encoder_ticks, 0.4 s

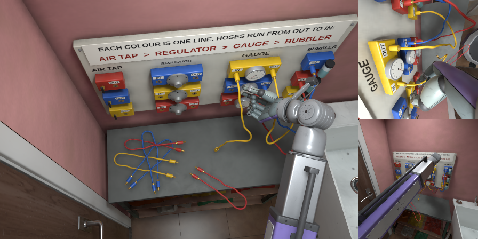R joints 28 111 126 39 -85 115, 713 -171 450, 77 62 -13, -2 -18 -98, 11, tips 15 26 121, 15 69 123, 6 36 87, -9 32 78, -18 33 70. Torso joints 687. Base. Camera 327 128 1277, 38 -9 -92, -24 -97 0
2365,3311,126,2494,1076,3359,11,15,26,121,15,69,123,6,36,87,-9,32,78,-18,33,70,687,0,0,2048

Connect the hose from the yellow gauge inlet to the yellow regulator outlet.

2374,3323,122,2497,1061,3360,11,15,26,121,15,69,123,6,36,86,-9,31,77,-18,33,71,686,0,0,2048
